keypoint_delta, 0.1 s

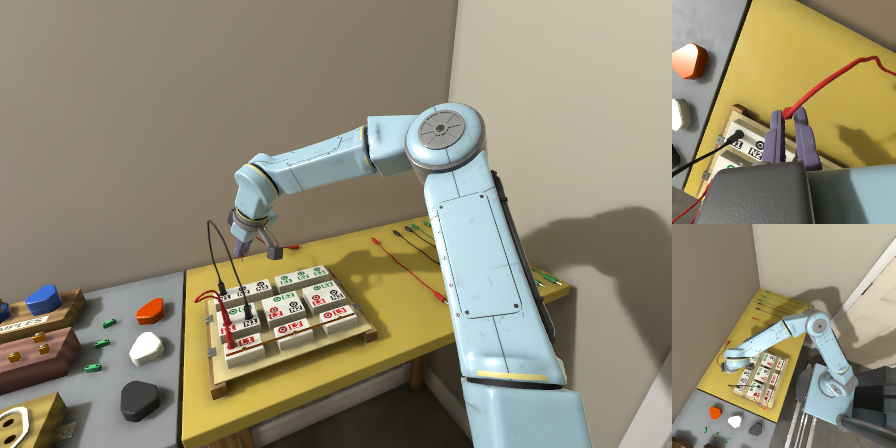R -226 325 602, -43 87 23, 48 0 88, 10. Camera 426, -2 41 91, 100 4 0

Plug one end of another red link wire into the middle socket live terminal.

R533507452491491513481491495
